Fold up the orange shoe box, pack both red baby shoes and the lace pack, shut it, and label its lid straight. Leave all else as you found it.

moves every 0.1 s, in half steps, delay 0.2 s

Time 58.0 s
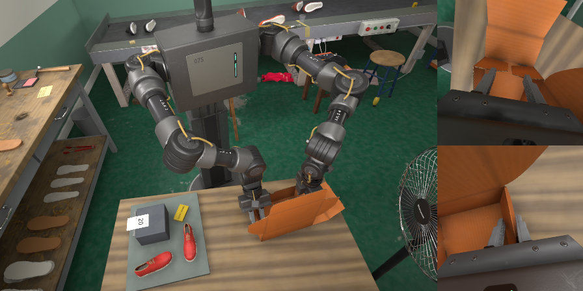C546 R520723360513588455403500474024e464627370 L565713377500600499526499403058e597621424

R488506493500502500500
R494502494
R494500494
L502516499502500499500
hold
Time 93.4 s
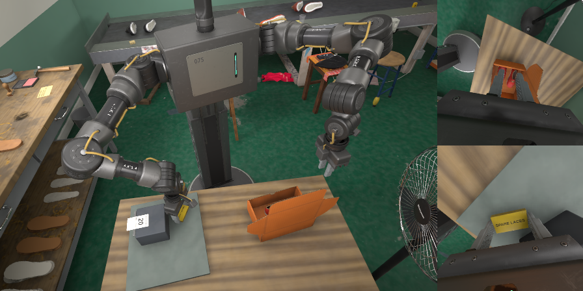C546 R444726377500600500471500404069e395621363 L577674383500600500526500403026e605583433

R500468500 L503494498500520500500
R500434500 L507488493500540500500
R503394501 L511482491500562500500
R507380500 L512482489500574500500
R535384495500494500500e528412491 L514480488500582500500e486470500
R568408493501486502500 L514480486500584500500
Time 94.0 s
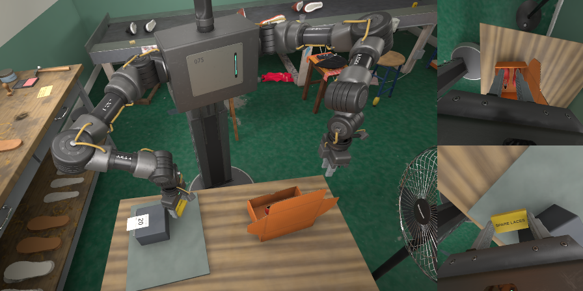C546 R444709377501600500471500404069e393609363 L579671381500600500490500401026e604580433

R605448487501478502500 L516480484500584500500
R627482485501476502500 L516482484500584500500
R637504485500474500500 L516482484500584500500
R637510485500474500500 L514480486500584500500e492488498
R637510485499472498500 L510480486500586500500
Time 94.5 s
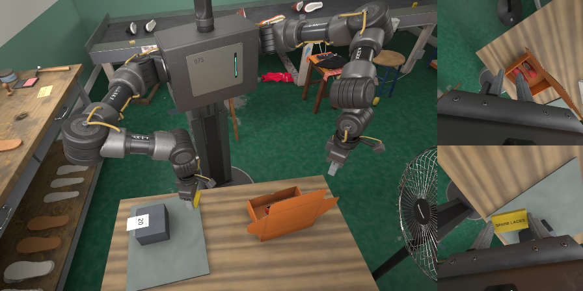C546 R465697374500600501485501401069e410599360 L582667378500600500433500426026e601575432

R635510486499472498500e629504512 L510480486500584500500e493494497
R637512485499472498500 L512482485500584500500e493496497
R634516484499474498500 L512484485500584500474
R636522483499474498500 L512484485500584500500e489496495
R630524485499474498500 L510482483500584500500e487492495
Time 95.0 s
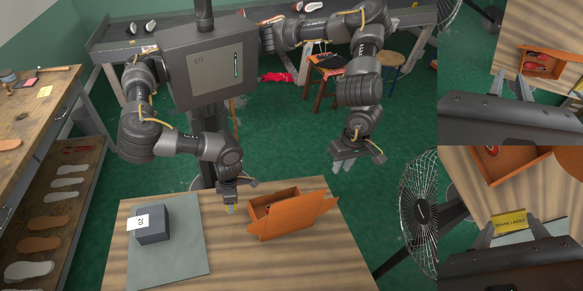C546 R501700370500600501510501401069e448602362 L585662374500600500400500495026e598572431

R605520487499480498500 L509484484500584500500e490498492
R574514491497486499500 L508484483500584500500e486496490
R537508494497492499500 L508486483500582500500e484496491
R512504497 L507486481500584500500e483498490
L507486481500584500500e483500490
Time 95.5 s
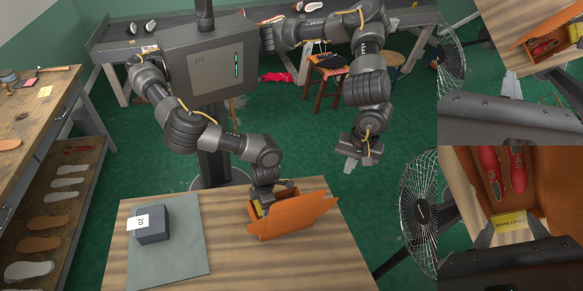C546 R525705368499600500526500403069e471606372 L588658370500600500421500561000e595571430

L507486481500582500500e482500488
L507488486500566500500e484498491
L505492489500548500500
L501496494500526500500
hold
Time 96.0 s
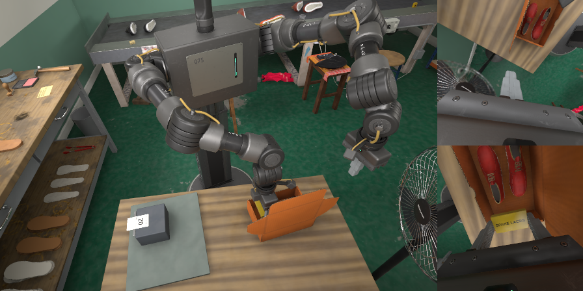C546 R525705367500600500526500403069e471606372 L589655366500600500470500595000e591570427

L500498500
hold
hold
hold
R498520501
R498544501
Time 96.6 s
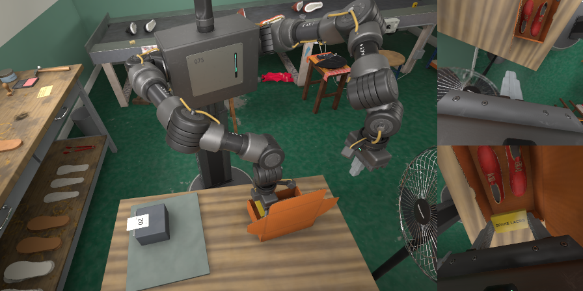C546 R525705368500600500526500403069e471607372 L589655365500600500474500597000e590570427

R500566500
R502572499
R500580500
R500576500
R498560501
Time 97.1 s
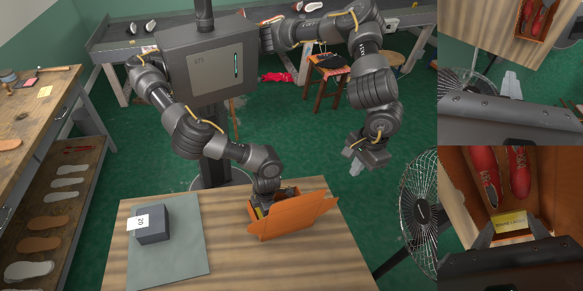C546 R524718368500600500526500403069e472615373 L589655365500600500474500597000e590570427

R500538500499500498513
R500516500
R500506500
hold
R500494500
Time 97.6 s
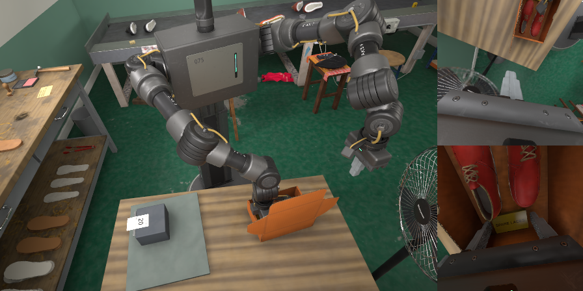C546 R524729368500600500526500403082e474624376 L589655365500600500474500597000e590570427

R500470500
R500440500
R499406498
R496384498500500500496 L494498499
R488376493502500499500 L476498492
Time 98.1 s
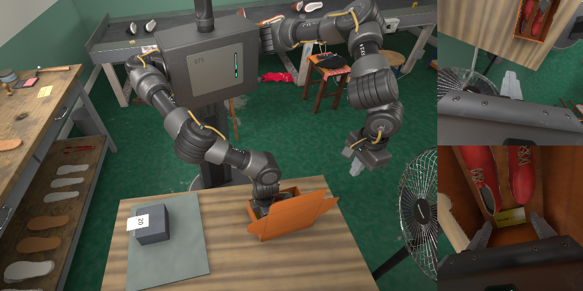C546 R524721367500600500526500403082e473620374 L589655365500600500474500597000e590570427

R477380487502500496500 L448500484
R458386473504500492496 L420500474
R441396463504500488500 L400500466
R431406455506500484496 L391498463
R430412446508500483500 L392500464
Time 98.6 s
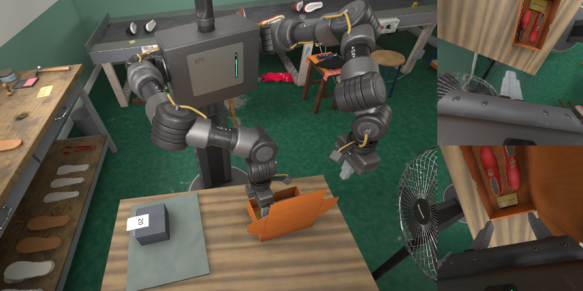C546 R519693364504600501526500403074e463600368 L579655362500600500474500597000e585570424

R445426429510500479496 L414498473
R462440415510500479500 L440500482
R479458418508500480496 L472500490
R489474437507500486500
R495490465504500492496
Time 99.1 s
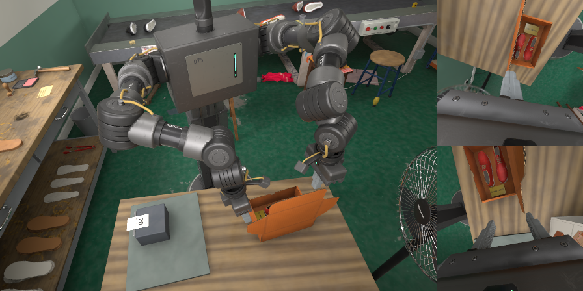C546 R506674348521598507526501403062e436589361 L558655355500600500474500597000e570572417

R500496486502500496500 L501500502
R502500499499500498496
hold
R499500503500500500496
hold
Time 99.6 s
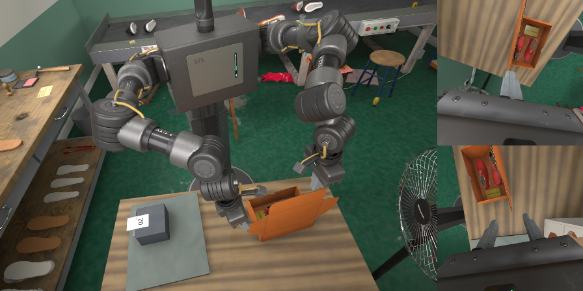C546 R505672341526596509526502403054e432589361 L557655355500600500474500597000e568572416

R500500500500500500497 L500504500
L503516498
R500500500500500500497 L506530494
L506532494
L502522499
